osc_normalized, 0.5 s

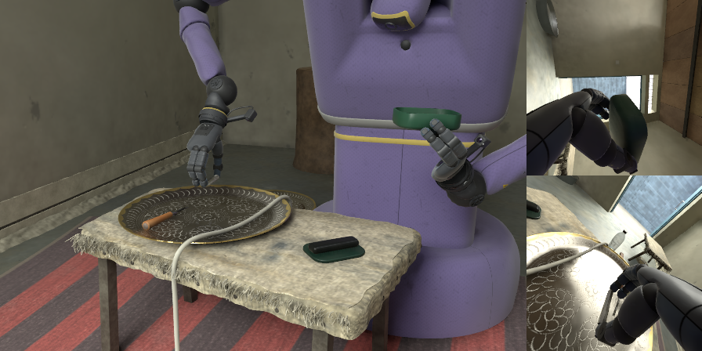R 367 -392 379, 0 2 -100, 99 -10 0, 53, tips 16 6 105, 26 75 106, 7 75 106. L 484 64 537, 24 -66 71, -94 -34 1, 71, tips 16 2 106, 26 -85 107, 7 -85 107. Camera 1345 117 688, -90 -35 -27, -36 93 -1

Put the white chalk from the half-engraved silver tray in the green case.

[0.364, -0.153, 0.311, 0.006, 0.005, 0.164, 0.07, 0.004, 0.006, 0.000, 0.000, 0.000, 0.000, 0.000, -0.008, 0.000, 0.000, 0.000, 0.000, 0.000, 0.000, 0.000, -0.37, 0.000, 0.000, 0.000, 0.000, 0.000, 0.000, 0.000, 0.000, 0.000]
